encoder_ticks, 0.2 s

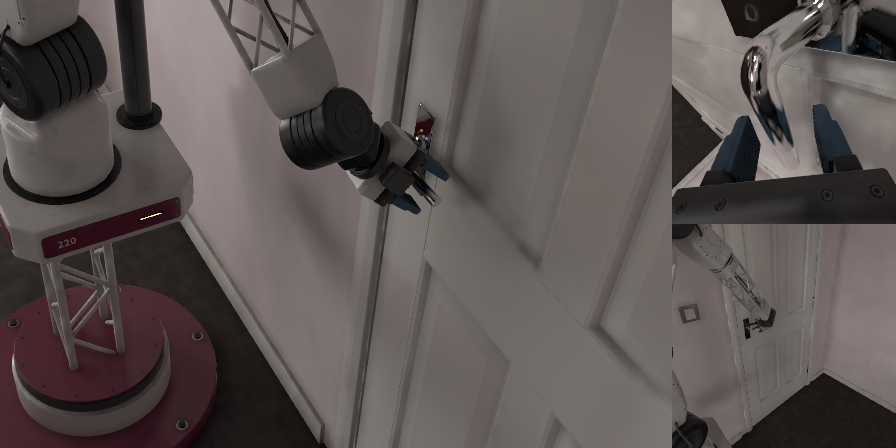R joints -20 -1 21 118 82 39 -41, 636 353 1013, 22 75 -63, 0 65 76, 52. Camera 1471 -323 1956, -60 39 -69, 49 87 6
1817,2038,2288,3385,2986,2492,1582,52

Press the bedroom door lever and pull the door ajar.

1817,2038,2288,3385,2987,2492,1580,12
